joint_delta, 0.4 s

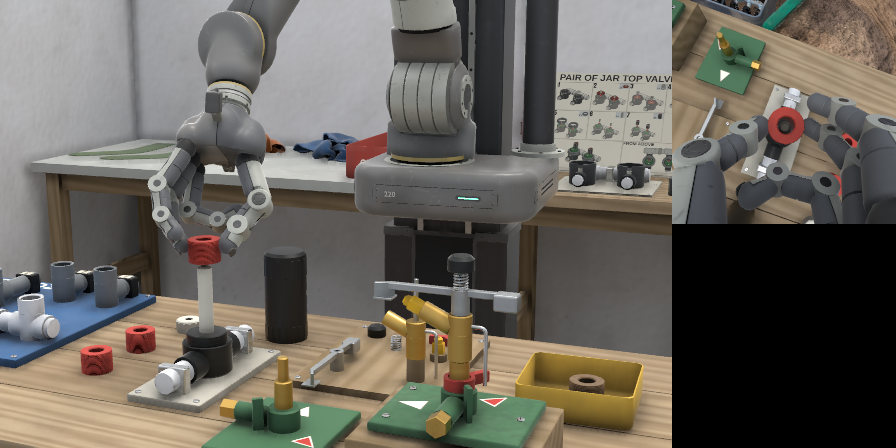R joints 3 13 -23 129 65 30 -21, 582 -133 182, 58 11 -81, 25 -97 5, 34, tips 0 -28 176, 30 32 178, 0 29 181, -30 -25 119. Torso joints 777. Camera 1680 459 456, -91 -35 -21, -36 93 -1

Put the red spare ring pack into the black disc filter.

R524561524513667499331485t500509498i500500501m500488497r500500500
